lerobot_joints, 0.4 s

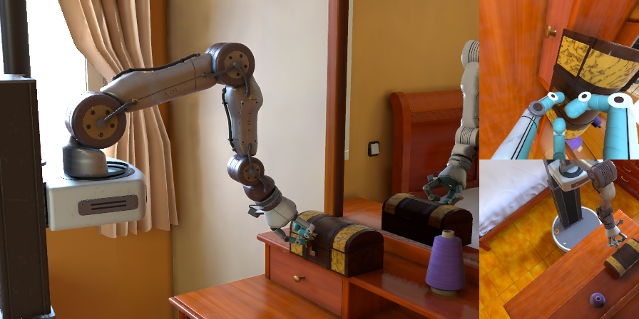R joints 1 64 115 -37 8, 520 -6 58, 62 -1 -78, 77 -16 62, 9, tips 0 1 122, 14 8 91, -14 8 91. Torso joints 784. Camera -196 -1210 516, 41 89 -19, 91 -42 0
{"j1.pos": 0.9, "j2.pos": 64.0, "j3.pos": 114.7, "j4.pos": -37.3, "j5.pos": 8.5, "grip.pos": 7, "thumb_x.pos": 0.0, "thumb_y.pos": 1.5, "thumb_z.pos": 122.4, "index_x.pos": 13.6, "index_y.pos": 7.9, "index_z.pos": 91.1, "middle_x.pos": -13.5, "middle_y.pos": 7.8, "middle_z.pos": 91.2, "t1.pos": 784.1}

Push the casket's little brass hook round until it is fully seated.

{"j1.pos": 1.0, "j2.pos": 54.9, "j3.pos": 129.3, "j4.pos": -41.3, "j5.pos": 8.4, "grip.pos": 7, "thumb_x.pos": 0.0, "thumb_y.pos": 0.4, "thumb_z.pos": 122.9, "index_x.pos": 13.6, "index_y.pos": 8.2, "index_z.pos": 91.0, "middle_x.pos": -13.5, "middle_y.pos": 8.2, "middle_z.pos": 91.1, "t1.pos": 784.1}
